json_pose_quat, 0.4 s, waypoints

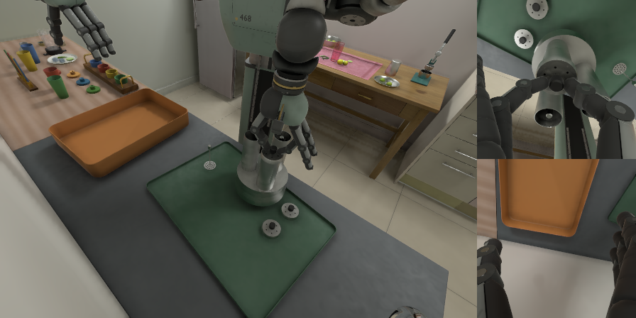R 436 -389 337, 0 0 -100, 0 100 0, 126, tips 0 -75 145, 23 74 147, 0 74 147, -23 74 147. L 462 150 225, 0 1 -100, 0 -100 -1, 16, tips 0 17 143, 23 -86 142, 0 -17 145, -23 -88 140. Base. Camera 852 188 560, -67 -21 -71, -36 93 7
{"right": {"position": [0.436, -0.389, 0.337], "rotation": [0.001, 0.000, -1.000, -0.001], "gripper": 0.126, "thumb": [0.000, -0.075, 0.145], "index": [0.023, 0.074, 0.147], "middle": [0.000, 0.074, 0.147], "ring": [-0.023, 0.074, 0.147]}, "left": {"position": [0.462, 0.150, 0.225], "rotation": [0.006, -1.000, -0.002, -0.001], "gripper": 0.016, "thumb": [0.000, 0.017, 0.143], "index": [0.023, -0.086, 0.142], "middle": [0.000, -0.017, 0.145], "ring": [-0.023, -0.088, 0.140]}, "base": [0.000, 0.000, 0.000]}

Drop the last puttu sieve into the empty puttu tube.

{"left": {"position": [0.461, 0.145, 0.257], "rotation": [0.007, -1.000, -0.011, -0.001], "gripper": 0.029, "thumb": [0.000, 0.025, 0.144], "index": [0.023, -0.093, 0.137], "middle": [0.000, -0.023, 0.146], "ring": [-0.023, -0.096, 0.135]}}
